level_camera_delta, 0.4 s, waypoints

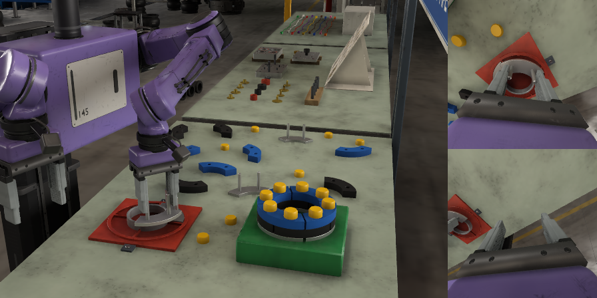R -306 414 817, 0 100 0, -62 0 -79, 76. L -136 515 1028, 0 100 0, -86 0 -50, 55. Base. Camera 595, 0 36 93, 100 0 0

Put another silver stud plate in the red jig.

R500500500500500500500 L500502501500500500490 B500500500
